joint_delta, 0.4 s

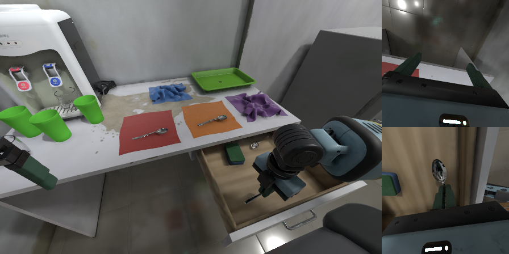R joints 102 73 -77 141 81 -91 -29, 340 -293 80, -7 -1 -100, -99 -11 7, 5. L joints 143 56 -81 123 110 -103 70, 420 242 282, 0 0 -100, 0 100 0, 110. Torso joints 238. Base. Head -17 43. Camera 244 -24 514, 70 -21 -68, -29 -96 0

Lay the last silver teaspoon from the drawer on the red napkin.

R610396538435617412541496 L500500500500500500500500 B500500500 E500500
